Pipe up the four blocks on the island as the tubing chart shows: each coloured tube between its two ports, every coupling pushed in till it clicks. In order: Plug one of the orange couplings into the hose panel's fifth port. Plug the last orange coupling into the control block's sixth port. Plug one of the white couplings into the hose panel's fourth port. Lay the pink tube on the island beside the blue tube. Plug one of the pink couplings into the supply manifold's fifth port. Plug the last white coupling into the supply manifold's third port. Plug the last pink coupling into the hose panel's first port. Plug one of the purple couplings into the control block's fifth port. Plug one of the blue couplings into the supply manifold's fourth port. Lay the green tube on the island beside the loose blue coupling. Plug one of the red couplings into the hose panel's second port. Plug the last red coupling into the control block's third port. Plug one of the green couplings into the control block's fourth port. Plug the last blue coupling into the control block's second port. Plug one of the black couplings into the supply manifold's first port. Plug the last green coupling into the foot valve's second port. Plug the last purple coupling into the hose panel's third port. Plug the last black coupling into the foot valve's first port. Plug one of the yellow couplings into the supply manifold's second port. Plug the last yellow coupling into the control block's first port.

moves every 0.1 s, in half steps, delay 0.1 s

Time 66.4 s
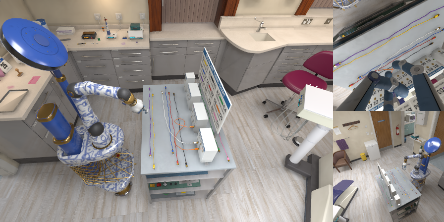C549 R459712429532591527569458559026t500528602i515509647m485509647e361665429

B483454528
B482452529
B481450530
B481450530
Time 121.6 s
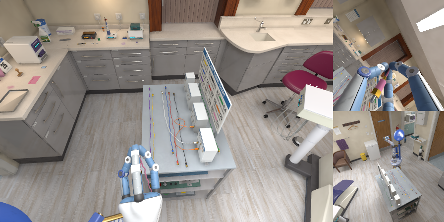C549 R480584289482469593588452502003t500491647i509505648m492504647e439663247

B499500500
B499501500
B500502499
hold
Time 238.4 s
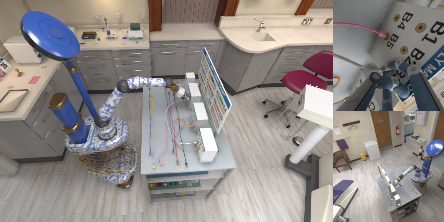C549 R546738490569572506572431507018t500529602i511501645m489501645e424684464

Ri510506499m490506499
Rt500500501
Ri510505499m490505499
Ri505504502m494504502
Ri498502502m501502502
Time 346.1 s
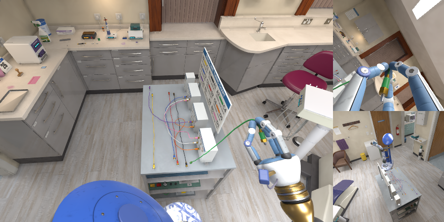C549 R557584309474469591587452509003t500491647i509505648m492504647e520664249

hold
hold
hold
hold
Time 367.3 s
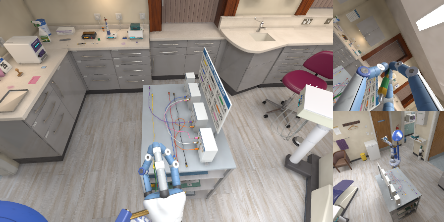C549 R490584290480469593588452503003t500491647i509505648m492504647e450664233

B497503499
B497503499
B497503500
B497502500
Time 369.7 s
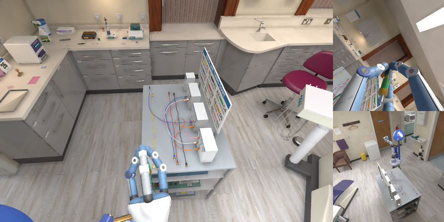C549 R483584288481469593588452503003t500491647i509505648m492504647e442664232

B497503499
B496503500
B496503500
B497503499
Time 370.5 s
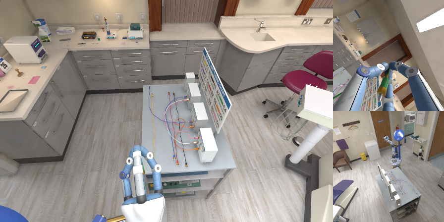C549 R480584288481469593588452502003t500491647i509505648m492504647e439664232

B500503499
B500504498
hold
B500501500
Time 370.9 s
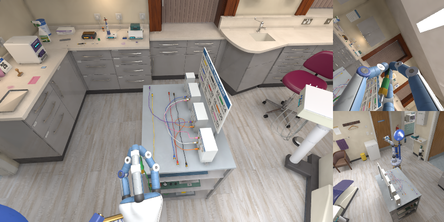C549 R479584289481469593588452502003t500491647i509505648m492504647e438664232

hold
B500501499
B500501499
B499502499
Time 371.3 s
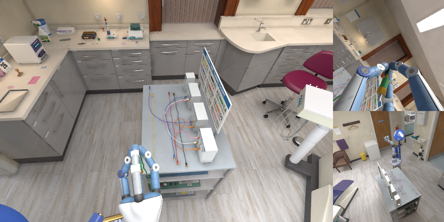C549 R479584289481469593588452502003t500491647i509505648m492504647e438664232

hold
B500502499
B500503499
B500503499
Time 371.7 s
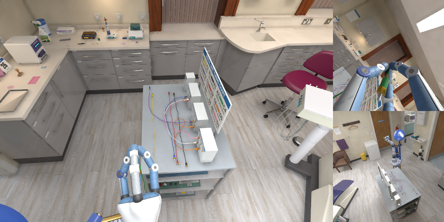C549 R479584289482469593588452502003t500491647i509505648m492504647e437664233

B500503499
B500504498
B499504498
B499504498
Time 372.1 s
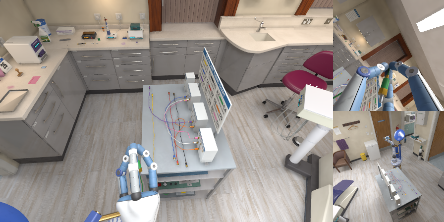C549 R478584290482469593588452501003t500491647i509505648m492504647e436664233

B500504498
B500505498
B499505498
B499505498
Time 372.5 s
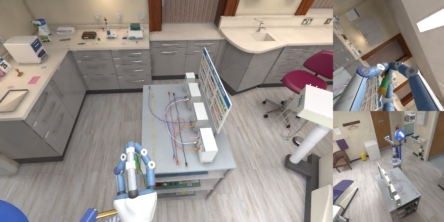C549 R476584290483469594588452501003t500491647i509505648m492504647e434664235

B500505498
B500505498
B499505497
B499506497
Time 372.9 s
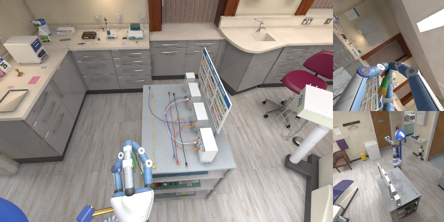C549 R475584291483469594588452500003t500491647i509505648m492504647e432664236

B500506498
B500506498
B499505497
B499505497
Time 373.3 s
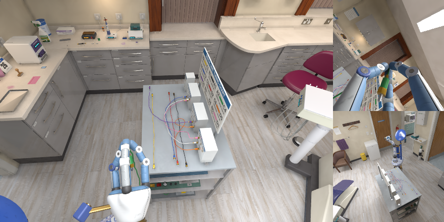C549 R473584292484469594588452500003t500491647i509505648m492504647e430664237

B500506498
B500506498
B499505498
B499505498
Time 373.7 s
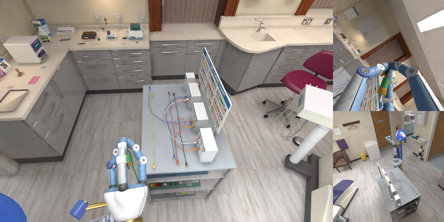C549 R472584293484469594588452499003t500491647i509505648m492504647e428664238

B500505498
B500505497
B500505498
B499505498
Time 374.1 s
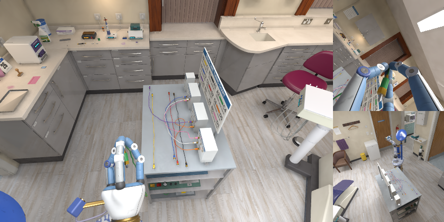C549 R471584294485469594588452498003t500491647i509505648m492504647e427664239

B499504498
B500504498
B500504498
hold
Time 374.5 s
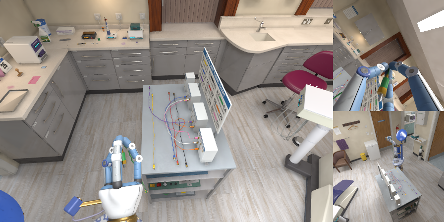C549 R469584295486469594588452498003t500491647i509505648m492504647e425664241

B500503499
B500503499
B500503499
B499502499
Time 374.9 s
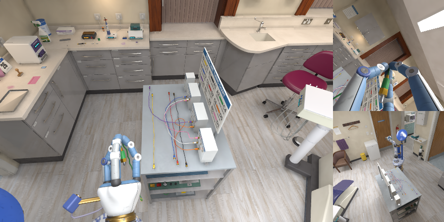C549 R468584296486469594588452498003t500491647i509505648m492504647e424664241

hold
B500501499
hold
hold
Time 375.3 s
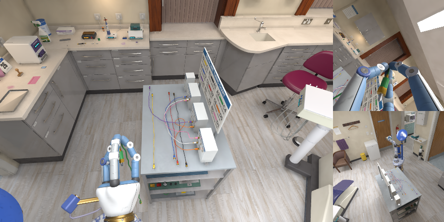C549 R468584296486469594588452497003t500491647i509505648m492504647e423664241

hold
B500502499
B500504499
B499504499
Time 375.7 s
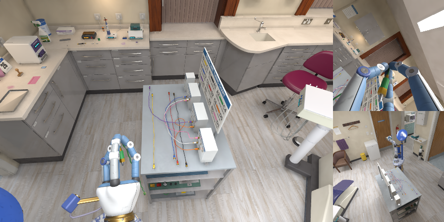C549 R468584296486469594588452497003t500491647i509505648m492504647e423664242

hold
hold
hold
B500501499
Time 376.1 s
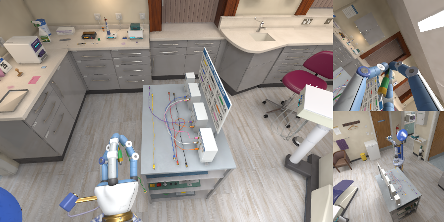C549 R467584296487469594588452497003t500491647i509505648m492504647e422664242

B500502499
hold
B500502499
B500503499
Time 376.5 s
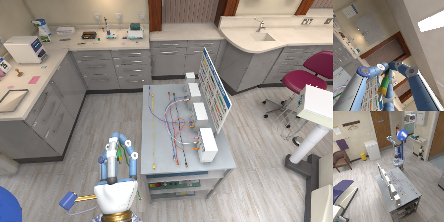C549 R467584296487469594588452497003t500491647i509505648m492504647e422664243

B500503499
B500503498
B500504498
B499504498
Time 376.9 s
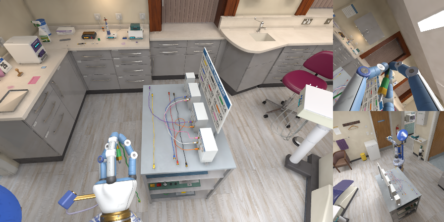C549 R466584297487469594588452496003t500491647i509505648m492504647e421664243

B499504498
B500504498
B500505498
B499505498
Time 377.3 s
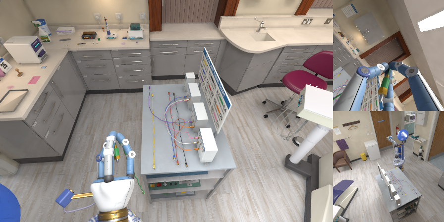C549 R465584298488469594588452496003t500491647i509505648m492504647e420664244

B499505498
B500505498
B500505498
B500505498
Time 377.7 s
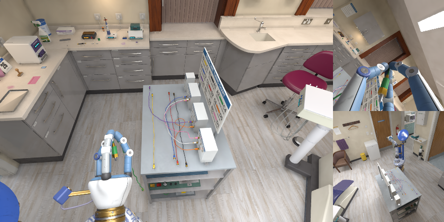C549 R463584299488469594588452495003t500491647i509505648m492504647e418664246

B499505498
B499506497
B499506497
B500506498
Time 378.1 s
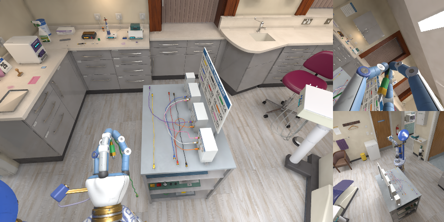C549 R462584300489469594588452495003t500491647i509505648m492504647e416664247

B500505498
B500505498
B499506498
B499506497
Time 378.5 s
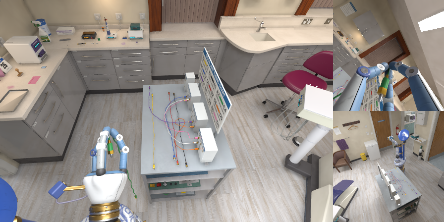C549 R460584301490469595588452494003t500491647i509505648m492504647e414664248

B499505497
B500505498
B500505498
B500505498
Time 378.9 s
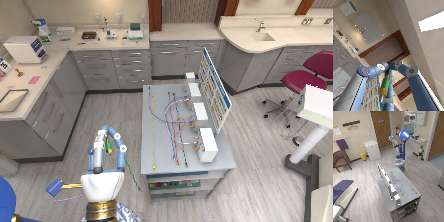C549 R459584302490469595588452494003t500491647i509505648m492504647e412664250

B499504498
B499504498
B500504498
B500504498
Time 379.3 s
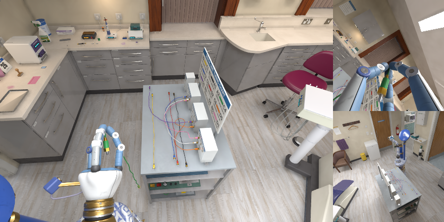C549 R458584303491469595588452493003t500491647i509505648m492504647e411664251

B500504499
B500503499
B500503499
B499503499
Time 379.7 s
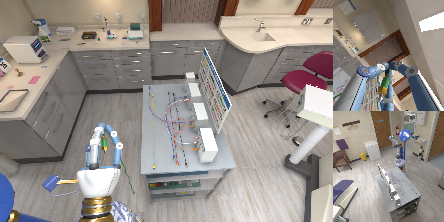C549 R457584304491469595588452493003t500491647i509505648m492504647e410664252

B499502499
B500501499
B500501499
B500502499
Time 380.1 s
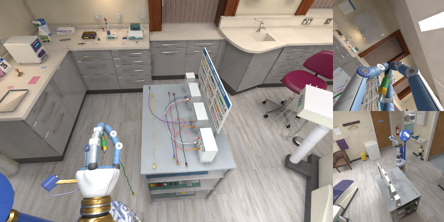C549 R457584304492469595588452492003t500491647i509505648m492504647e409664252

hold
hold
B500501500
B500503499
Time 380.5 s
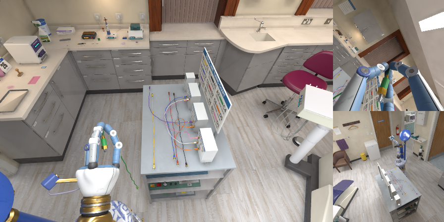C549 R456584304492469595588452492003t500491647i509505648m492504647e408664253

B499505498
B499505498
hold
hold
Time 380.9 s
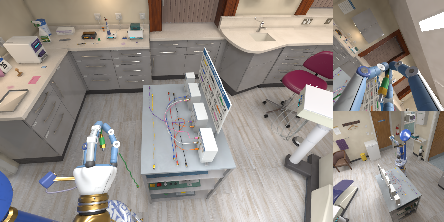C549 R455584305492469595587452492003t500491647i509505648m492504647e407664254

B500500499
B500501499
hold
B500502499
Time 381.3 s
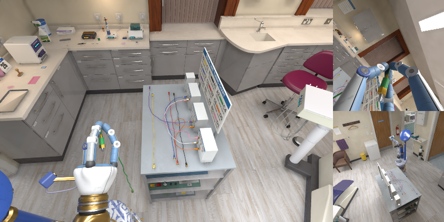C549 R455584305492469595587452492003t500491647i509505648m492504647e407664254

hold
B500503499
B500503499
B500503499
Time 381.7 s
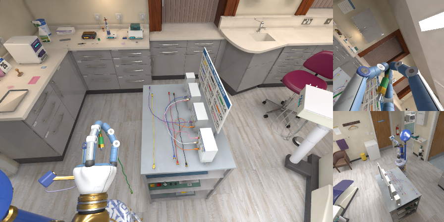C549 R454584305493469595587452491003t500491647i509505648m492504647e406664254

B499503499
B499504498
B500504498
B500504498
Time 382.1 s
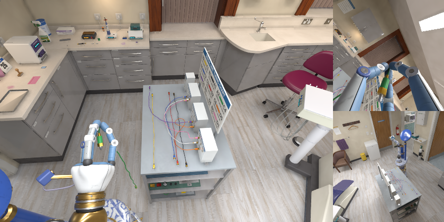C549 R453584306493469595587452491003t500491647i509505648m492504647e405664255

B500505498
B499505498
B499505498
B500505498
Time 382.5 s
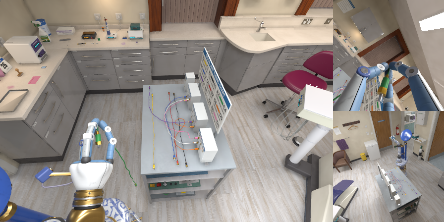C549 R452584307493469595587452491003t500491647i509505648m492504647e404664257

B500505498
B499505497
B499505497
B500506498
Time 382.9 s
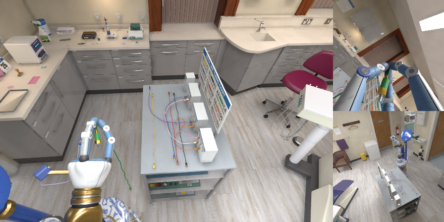C549 R451584308494469595587452490003t500491647i509505648m492504647e402664258

B500506498
B499506497
B499505497
B500505498
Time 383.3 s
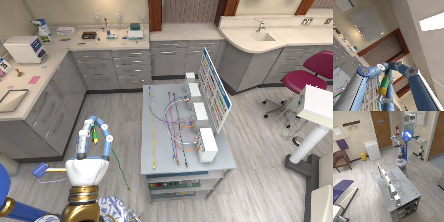C549 R449584309495469595587452489003t500491647i509505648m492504647e400664259

B500505498
B499506498
B499506498
B500505498
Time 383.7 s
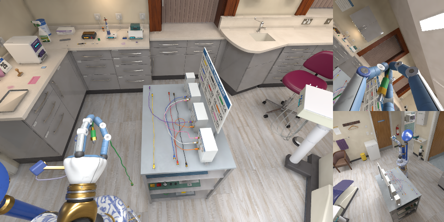C549 R448584311495469595587452489003t500491647i509505648m492504647e398664261

B500505497
B499505497
B499505498
B500504499
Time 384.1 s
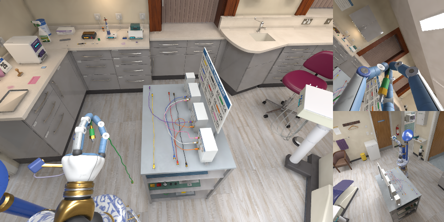C549 R446584312496469595587452488003t500491647i509505648m492504647e396664263

B500504498
B500504498
B500504498
B500503499
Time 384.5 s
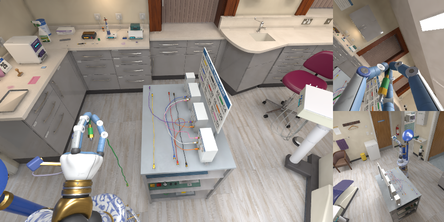C549 R445584313497469595587452488003t500491647i509505648m492504647e395664264

B499503499
hold
B500502499
B500502499
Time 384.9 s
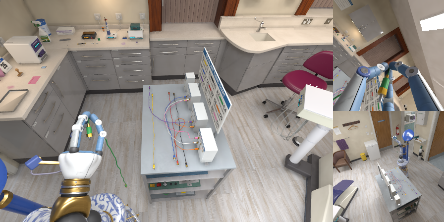C549 R445584313497469595587452487003t500491647i509505648m492504647e394664264

hold
B500501499
hold
B500501500
